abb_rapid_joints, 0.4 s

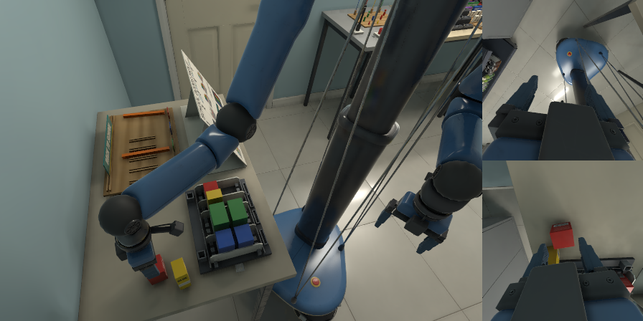R joints 0 26 67 0 -93 25, 595 -218 97, 0 0 -100, -43 -90 0, 61. L joints 6 -49 144 0 -95 -6, 151 223 153, 0 0 -100, 0 -100 0, 94. Torso joints 845. Base. Camera 645 98 762, -51 -41 -76, -65 76 3
T_ROB_R: MoveAbsJ [0.3,26.4,66.8,0.1,-93.1,24.9], vmax, fine, tool0;
T_ROB_R: g_MoveTo 61.4;
T_ROB_L: MoveAbsJ [5.9,-49.0,144.5,0.0,-95.5,-6.1], vmax, fine, tool0;
T_ROB_L: g_MoveTo 94.0;
Set_torso [845.0];
Set_base [0.0,0.0,0.0];

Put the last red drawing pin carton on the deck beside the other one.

T_ROB_R: MoveAbsJ [0.2,26.8,63.1,0.0,-89.7,24.7], vmax, fine, tool0;
T_ROB_L: MoveAbsJ [5.8,-48.8,144.4,0.0,-95.6,-6.0], vmax, fine, tool0;
Set_base [0.1,0.0,0.0];
